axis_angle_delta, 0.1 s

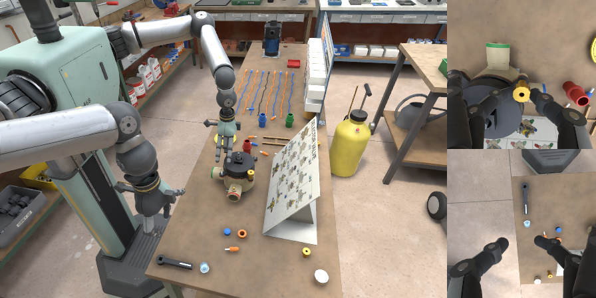R 453 -300 291, 1 0 -100, -1 100 0, 36, tips 0 -28 145, 23 99 133, 0 26 147, -23 101 131. L 519 174 157, -1 -3 -100, 2 100 -3, 19, tips 0 19 144, 23 -87 141, 0 -17 146, -23 -87 141. Base. Camera 722 -619 857, -21 73 -65, 97 23 -5

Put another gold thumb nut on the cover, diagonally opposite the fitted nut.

right position: 0.0 0.0 0.0; gripper: 3.6; thumb: 0.0 0.0 0.0; index: 0.0 0.4 -0.4; middle: 0.0 0.1 0.0; ring: 0.0 0.2 -0.2
left position: 0.0 0.0 -0.2; rotation: -0.01 -0.02 -1.00 16.3; gripper: 0.5; thumb: 0.0 -0.3 -0.1; index: 0.0 0.0 0.0; middle: 0.0 0.5 -0.1; ring: 0.0 -0.1 0.0
base: 0.0 0.0 0.0
